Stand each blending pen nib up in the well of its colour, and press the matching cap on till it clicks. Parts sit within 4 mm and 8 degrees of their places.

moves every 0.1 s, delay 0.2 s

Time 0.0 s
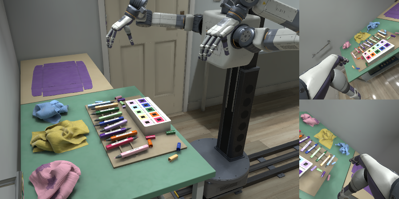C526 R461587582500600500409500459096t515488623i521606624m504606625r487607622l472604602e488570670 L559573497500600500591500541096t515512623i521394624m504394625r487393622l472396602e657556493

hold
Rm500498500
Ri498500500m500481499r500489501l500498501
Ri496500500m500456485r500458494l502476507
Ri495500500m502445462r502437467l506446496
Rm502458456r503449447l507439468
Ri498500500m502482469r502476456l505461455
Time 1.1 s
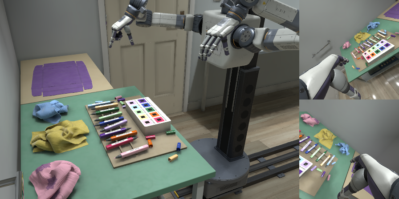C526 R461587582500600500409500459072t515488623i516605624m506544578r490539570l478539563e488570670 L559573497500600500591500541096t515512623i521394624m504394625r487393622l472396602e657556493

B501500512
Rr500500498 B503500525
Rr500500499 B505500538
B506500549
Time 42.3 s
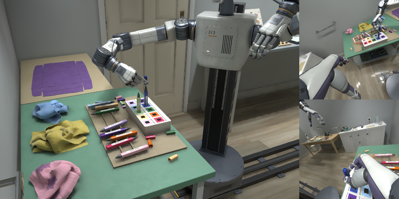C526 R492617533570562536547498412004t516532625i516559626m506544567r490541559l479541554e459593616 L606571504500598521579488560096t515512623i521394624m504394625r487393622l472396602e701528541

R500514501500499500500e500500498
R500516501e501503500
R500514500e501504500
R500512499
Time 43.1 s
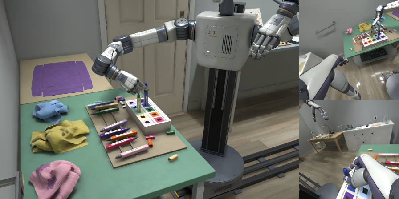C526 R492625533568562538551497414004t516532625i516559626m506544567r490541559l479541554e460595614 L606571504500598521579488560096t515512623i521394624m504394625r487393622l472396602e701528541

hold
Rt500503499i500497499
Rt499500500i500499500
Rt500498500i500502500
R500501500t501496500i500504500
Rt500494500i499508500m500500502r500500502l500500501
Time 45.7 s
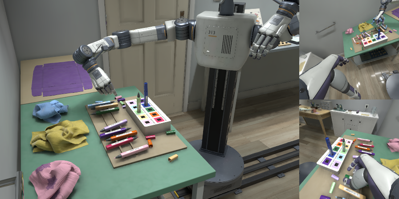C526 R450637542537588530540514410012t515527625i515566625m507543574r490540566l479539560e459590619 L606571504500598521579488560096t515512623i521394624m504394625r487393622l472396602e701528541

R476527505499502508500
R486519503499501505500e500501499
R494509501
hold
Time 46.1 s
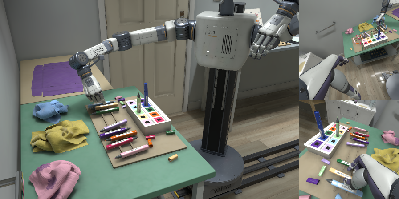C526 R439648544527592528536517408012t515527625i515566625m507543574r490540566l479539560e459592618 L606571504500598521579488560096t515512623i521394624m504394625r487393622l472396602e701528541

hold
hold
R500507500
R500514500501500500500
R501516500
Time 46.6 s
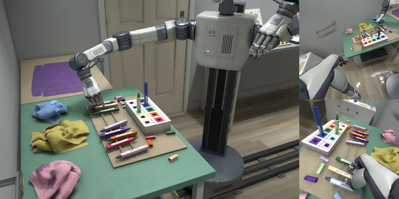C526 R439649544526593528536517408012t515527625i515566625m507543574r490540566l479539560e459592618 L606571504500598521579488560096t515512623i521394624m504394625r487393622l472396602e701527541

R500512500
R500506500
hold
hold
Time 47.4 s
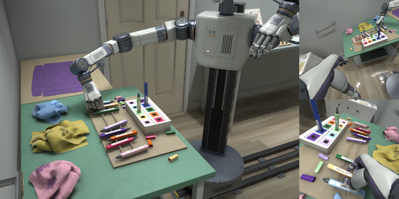C526 R439654544526592529536518409007t515531624i515564625m507543574r490540566l479539560e459594617 L606571504500598521579488560096t515512623i521394624m504394625r487393622l472396602e701527541

Rt500503500i500496500
Rt500501499i500498499
Rt500506498i501495498m500500498r500500498l500500498
Rt500507498i501494498m500500497r500500497
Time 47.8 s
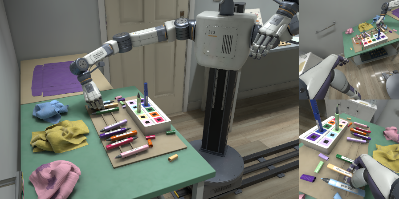C526 R439654544526592529536518409005t515533624i515562626m507544574r490540566l479539560e459594617 L606571504500598521579488560096t515512623i521394624m504394625r487393622l472396602e701527541

R500498500500500501500l501500497
R503490498499500503500m500500497r500500497
R506482496497499505500m500500497r500500497l501501498
R511475492495499509500m500500497l500500498
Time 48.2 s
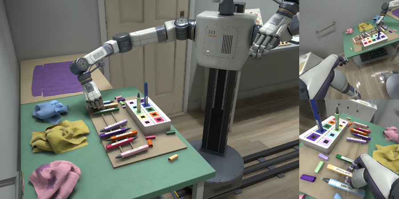C526 R439653544524593528536519409003t515534624i516561625m507544571r490540563l479539557e459593618 L606571504500598521579488560096t515512623i521394624m504394625r487393622l472396602e701527541

R516472488493498513500m500500497r500500497l500500498
R519472485491498516500
R520474484490498517500m500500497r500501498l500501498
R520474483490498517500
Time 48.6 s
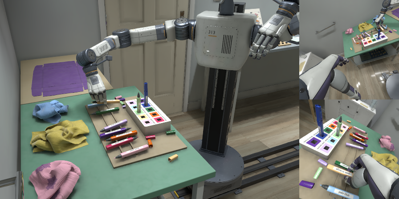C526 R444643539507598520535516408004t515534624i516561625m507544568r490540559l479540554e458589626 L606571504500598521579488560096t515512623i521394624m504394625r487393622l472396602e701527541

R520475483491498517500
R520474483491498517500m500501498r499501499l500501499
R521475483490497518500
R521475483490497518500e499491501
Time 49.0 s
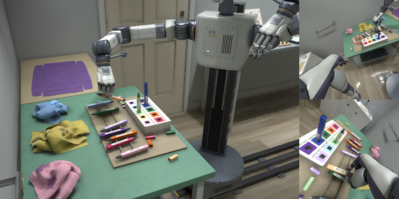C526 R451632531482598507534512407004t515534624i516561625m507544565r490541558l478541553e458585630 L606571504500598521579488560096t515512623i521394624m504394625r487393622l472396602e701527541

R521476483491498517500
R522475483491498517500
R523476483491498517500
R525476483490498518500
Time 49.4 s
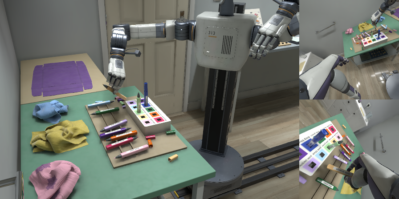C526 R459622524458591493535509407004t515534624i516561625m507545564r490542558l478541552e457582629 L606571504500598521579488560096t515512623i521394624m504394625r487393622l472396602e701528541

R525477484490498518500
R527477484491497518500
R527478485491498517500
R529482485491498517500
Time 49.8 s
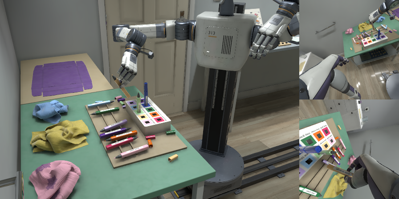C526 R469611517437575480536505407004t515534624i516561625m507545564r490542558l478541552e457582623 L606571504500598521579488560096t515512623i521394624m504394625r487393622l472396602e701528541

R529490486491498517500
R530505487491498517500
R528522489492498516500
R527538491493498514500
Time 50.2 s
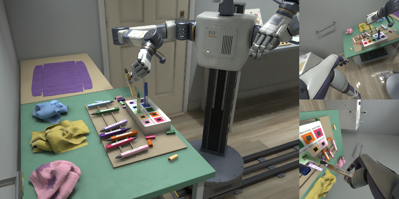C526 R480606510422555469538502408004t515534624i516561625m507545564r490542558l478541552e459585613 L606571504500598521579488560096t515512623i521394624m504394625r487393622l472396602e701528541

R524545492493498512500
R519543494495499509500e510527484
R512533497497499506500t502505499r500501500e509519489
R506518499498500504500e504510495
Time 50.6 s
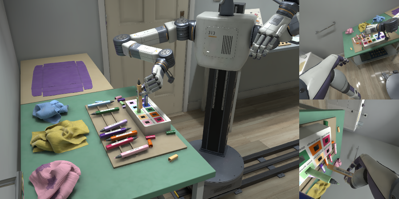C526 R490622507415538463540500408004t515534624i516561625m507545564r490542558l478541552e463597604 L606571504500598521579488560096t515512623i521394624m504394625r487393622l472396602e701528541

R502507500
R500500500500500500500
Rt500506498i501493498
hold
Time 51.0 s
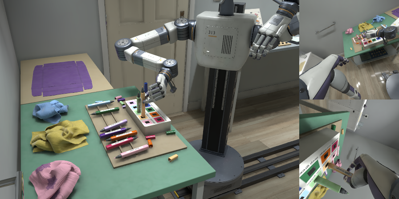C526 R492627506414535462540500408004t516534624i516561625m507545564r490542558l478541552e464599603 L606571504500598521579488560096t515512623i521394624m504394625r487393622l472396602e701528541

R500500499501503500500
R499501497504509501500
R500503497504511501500
R501506498
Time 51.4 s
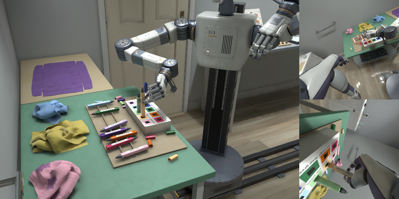C526 R491627506412535468535502406004t516534624i516561625m507545564r490542558l478541552e465600600 L606571504500598521579488560096t515512623i521394624m504394625r487393622l472396602e701528541

R501507500501502500500
R500504501
hold
Rt499505499
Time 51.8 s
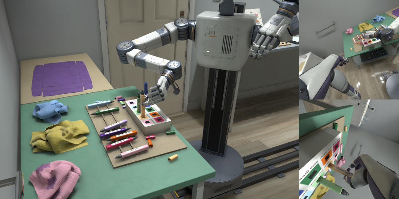C526 R491629506410535474530504405004t516534624i516561625m507545564r490542558l478541552e467601597 L606571504500598521579488560096t515512623i521394624m504394625r487393622l472396602e701528541

hold
R500502500
R500511500
R500521500
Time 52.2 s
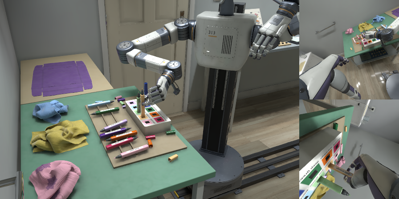C526 R491629506410535474530504405004t516534624i516561625m507545564r490542558l478541552e467602597 L606571504500598521579488560096t515512623i521394624m504394625r487393622l472396602e701528541

R500522500
R500517500
R500509500
hold
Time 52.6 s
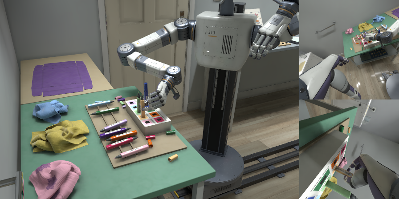C526 R491637506410535474530504405004t516534624i516561625m507545564r490542558l478541552e468605597 L606571504500598521579488560096t515512623i521394624m504394625r487393622l472396602e701528541

R500500500
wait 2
Rt500503499i501497499
Rt501500500i500499500
R500501500t500498500i500502500
Rt500496500i500504500
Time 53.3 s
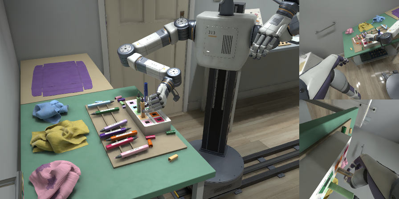C526 R491638506410535474530504405005t516533624i516561625m507545564r490542558l478541552e468606597 L606571504500598521579488560096t515512623i521394624m504394625r487393622l472396602e701528541

Rt499493500i499507500m500500502r500500502l500500502
Ri499505500m500498504r500500503l500499504
Rm500499503r500498506
Rm500498505l501498504
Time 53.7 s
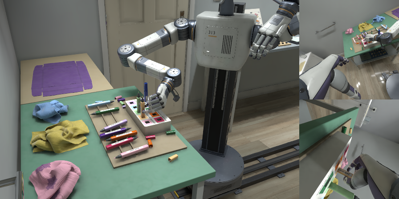C526 R491638506410535474530504405013t515528624i515567625m507545565r490542559l478541553e468606597 L606571504500598521579488560096t515512623i521394624m504394625r487393622l472396602e701528541

Rm500498504r500500502
R500499500m500499504r500500502l501499503
R500493500r500500502
R500482500m499501502e497489498
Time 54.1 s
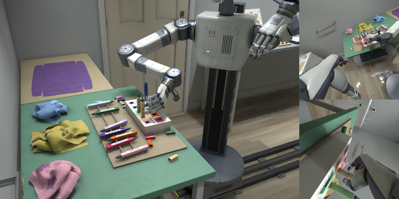C526 R491638506410535474530504405014t515526624i515568625m507542571r490541563l479539558e468606597 L606571504500598521579488560096t515512623i521394624m504394625r487393622l472396602e701528541

R500469500e495483498
R500458500e495480497
R503455495501499498500m500501502e497480493
R507459487502497496500e500480488
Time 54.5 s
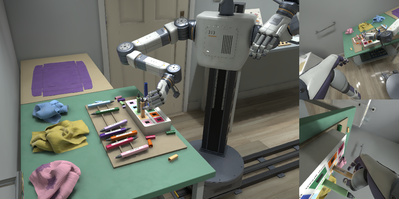C526 R491629506410535474530504405015t515525624i515568625m506542572r490541565l479539559e466600597 L606571504500598521579488560096t515512623i521394624m504394625r487393622l472396602e701527541

R512473477503495493500
R517491468505494490500
R520508463506493488500
R520520462506492487500
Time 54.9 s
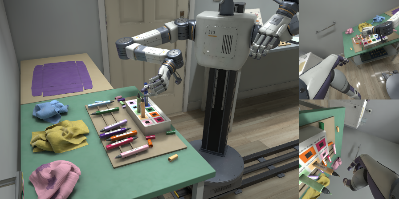C526 R495615499414543471535505406015t515525624i515569625m506543574r490541565l479539559e468594590 L606571504500598521579488560096t515512623i521394624m504394625r487393622l472396602e701527541

R520527462505492487500
R520530463505492488500
R520531462506491488500
R519531462506491488500e518506478
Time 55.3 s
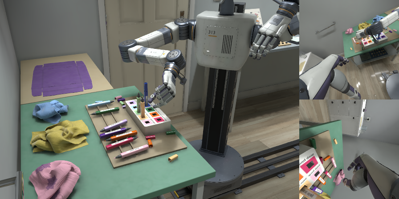C526 R504624484427560467545506411015t515525624i515569625m506543574r490541565l479539559e474598581 L606571504500598521579488560096t515512623i521394624m504394625r487393622l472396602e701527541

R519530462505492488500
R519531462505492487500
R519531463505492487500
R518531465505493488500
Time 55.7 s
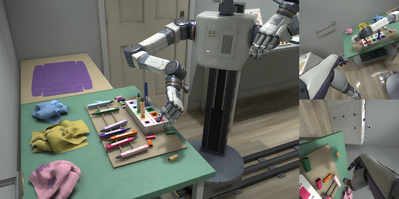C526 R513637468442574465556505417015t515525624i515569625m506543574r490541565l479539559e482601571 L606571504500598521579488560096t515512623i521394624m504394625r487393622l472396602e701528541

R515530470504494491500
R510526478503495493500
R506519487
R502509495
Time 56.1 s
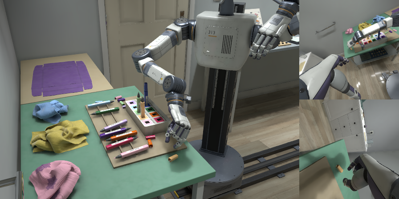C526 R520649454457584466564501423015t515525624i515569625m506543574r490541565l479539560e493604563 L606571504500598521579488560096t515512623i521394624m504394625r487393622l472396602e701528541

hold
hold
hold
R501508500t500505500i500495500
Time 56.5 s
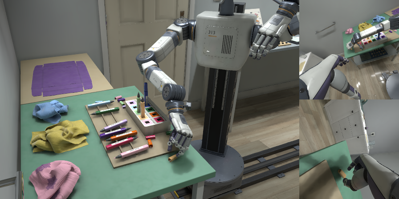C526 R521653452460585466565500424015t515525624i515569625m506543574r490541565l479539559e495604562 L606571504500598521579488560096t515512623i521394624m504394625r487393622l472396602e701528541

R501515501500500499500
R501517501t500505500i500495500
R499511500t500504500i501495500
R500506500t500504500i501495500
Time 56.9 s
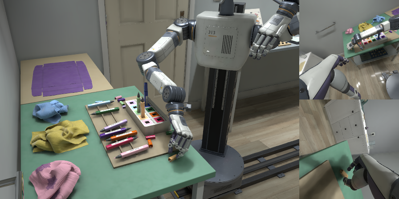C526 R521657452460585466565500424009t515529624i515565625m506543574r490541565l479539559e496607562 L606571504500598521579488560096t515512623i521394624m504394625r487393622l472396602e701528541

Rt500504500i501495500
Rt500504500i500495500
Rt500501499i500498499
Rt501505498i501494498m500500498r500500499l500500499
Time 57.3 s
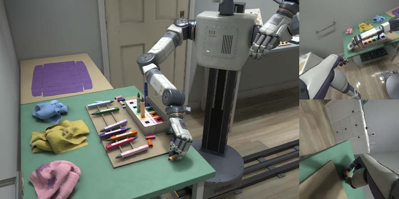C526 R521658452460585465565499424004t515533625i516561626m506543574r490541565l479539560e496607562 L606571504500598521579488560096t515512623i521394624m504394625r487393622l472396602e701528541

R499500501i501494498m500500497r500500497l500500497
R497493503501500498500l501500497
R495485505503500496500t500505499i501494498m500500497r500500497
R491478510506501492500t500504499i501496499m500500497r500500497l501501498
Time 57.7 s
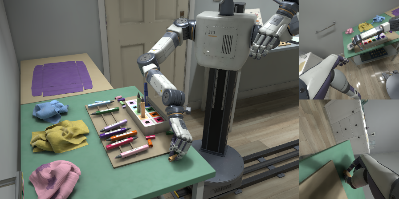C526 R521658453461585466565500424003t515534624i516560626m506544572r490541564l479539558e495607563 L606571504500598521579488560096t515512623i521394624m504394625r487393622l472396602e701528541

R488477516508502487500m500500497r500501498
R485477519509503484500l500501499
R484479520510503484500i500496499e482488511
R484480521511503484500e484489510
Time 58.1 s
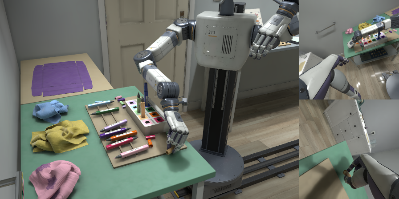C526 R518650458472593474563497423003t515533624i516560626m506544569r490541561l479540555e489603566 L606571504500598521579488560096t515512623i521394624m504394625r487393622l472396602e701528541

R484481521511503484500
R484481521511503483500
R483480520511502483500
R484481520511502483500
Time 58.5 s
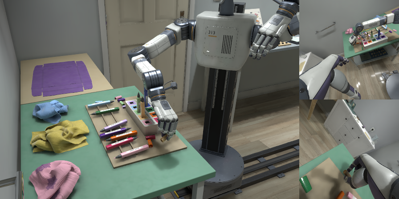C526 R512642467494599489559495419003t515533624i516560626m506544568r490542561l479540555e483600571 L606571504500598521579488560096t515512623i521394624m504394625r487393622l472396602e701528541

R484482521511503483500
R484482521511503483500
R483482521511503484500
R484482521511503484500
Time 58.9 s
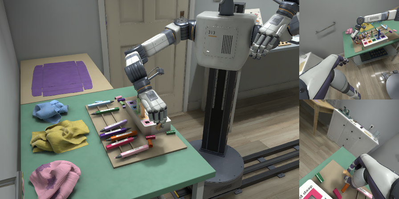C526 R506634476518598504554493416003t515533624i516560626m506544568r490542561l479540555e479599574 L606571504500598521579488560096t515512623i521394624m504394625r487393622l472396602e701528541

R484482521511503484500
R484482521511502483500
R484483521511502483500
R484483521511503483500
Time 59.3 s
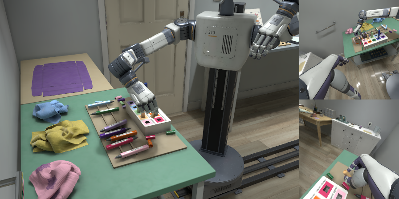C526 R501626485540590517549494413003t515533624i516560626m506544568r490542561l479540555e477598577 L606571504500598521579488560096t515512623i521394624m504394625r487393622l472396602e701528541

R484483521510503484500
R484483521510503484500
R484484522511502483500
R485487521511502484500
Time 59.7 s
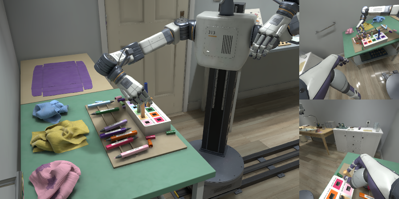C526 R495618495561575527545496411003t515533624i516560626m506544568r490542561l479540555e475597579 L606571504500598521579488560096t515512623i521394624m504394625r487393622l472396602e701528541

R487491519510502485500e495500508
R490498515507502489500
R493504510505501493500
R497505505503500496500
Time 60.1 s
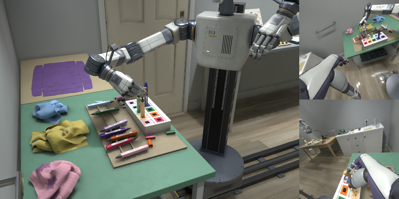C526 R490613503577555534541499409003t515533624i516560626m506544568r490542561l479540555e473598583 L606571504500598521579488560096t515512623i521394624m504394625r487393622l472396602e701528541

hold
hold
hold
hold
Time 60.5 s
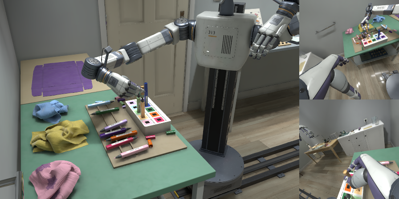C526 R488614505579550535540500409003t515533624i516560626m506544568r490542561l479540555e473599583 L606571504500598521579488560096t515512623i521394624m504394625r487393622l472396602e701528541

R500505500499502500500
R499510500499504499500
R499515500499504499500
R499516500
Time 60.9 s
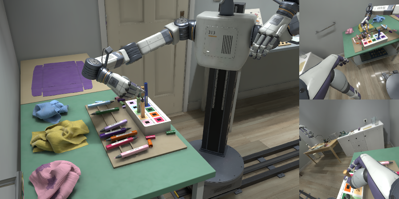C526 R489616505580550533538499408003t515533624i516560626m506544568r490542561l479540555e472601585 L606571504500598521579488560096t515512623i521394624m504394625r487393622l472396602e701528541

R500515500
R501511499
hold
R500502500
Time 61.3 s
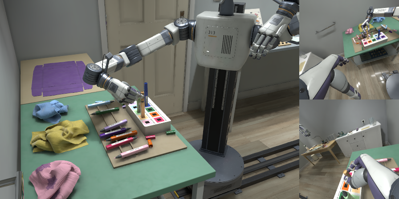C526 R488622505581549531537499407003t515533624i516560626m506544568r490542561l479540555e473603585 L606571504500598521579488560096t515512623i521394624m504394625r487393622l472396602e701528541

hold
hold
hold
Rt500502499i500498499
Rt499500500i500499500
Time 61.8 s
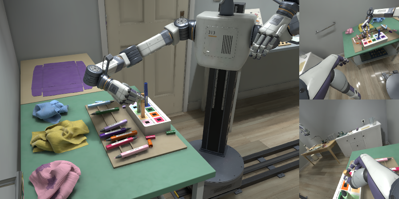C526 R488622505581549531537499407003t515533624i516560626m506544568r490542561l479540555e473604585 L606571504500598521579488560096t515512623i521394624m504394625r487393622l472396602e701528541

Rt500498500i500502500
Rt500496500i499504500
Rt500494500i499507500m500500502r500500501l500500501
Rt500496500r500500502l500500502
Ri500503500m500500502
Rm500500502r500500502l500500502
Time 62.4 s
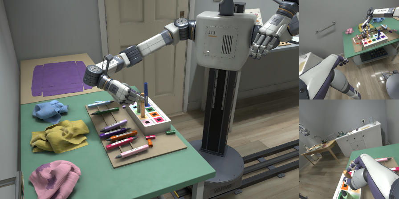C526 R488622505581550531537499407012t515528624i515566626m507544570r490541562l479540556e473604585 L606571504500598521579488560096t515512623i521394624m504394625r487393622l472396602e701528541

Rm500500502r500500502l500500502
Rm500500502r500500502
R499494500500500501500m500500502
R499485499499500502500m500500502r500499501l500499501
R497479498497499506500r500499501
R495481496495499511500
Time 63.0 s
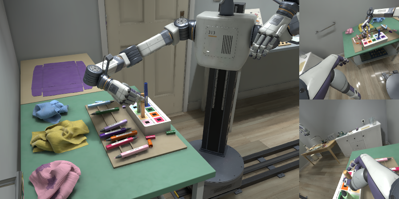C526 R488621505581550531537499407012t515527624i515566626m507543573r490541565l478540559e472602585 L606571504500598521579488560096t515512623i521394624m504394625r487393622l472396602e701528541

R493489494494499515500l501500500
R491499493493499517500r500500501
R491509493492498518500
R491515494491498518500
